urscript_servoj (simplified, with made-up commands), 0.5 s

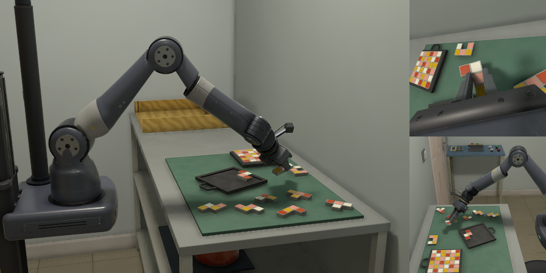R joints 9 53 72 -114 -38 -81, 712 18 86, 58 47 -67, 46 -86 -21, 23. Torso joints 508. Base. Camera 170 -1378 588, 19 94 -27, 98 -20 -1
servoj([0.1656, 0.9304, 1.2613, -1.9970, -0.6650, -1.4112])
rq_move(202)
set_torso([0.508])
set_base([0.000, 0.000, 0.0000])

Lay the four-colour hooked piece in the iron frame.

servoj([0.0955, 0.7821, 1.5362, -1.7407, -0.3569, -1.3709])
rq_move(255)
set_base([0.000, 0.000, -0.0002])
